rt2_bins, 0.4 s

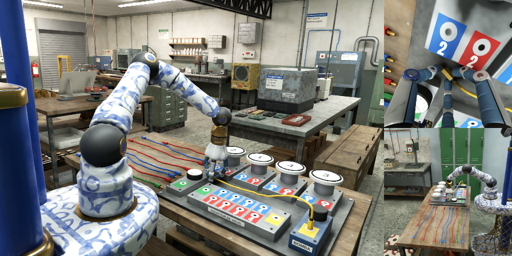R 525 -19 889, 2 11 -99, -12 -99 -12, 25, tips 0 -23 147, 12 11 144, -19 11 146. Base. Camera -307 -591 1363, 74 61 -26, 64 -77 3

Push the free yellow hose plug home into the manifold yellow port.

0 128 128 127 128 127 127 196 128 129 128 133 129 129 128 128 128 128 128 128
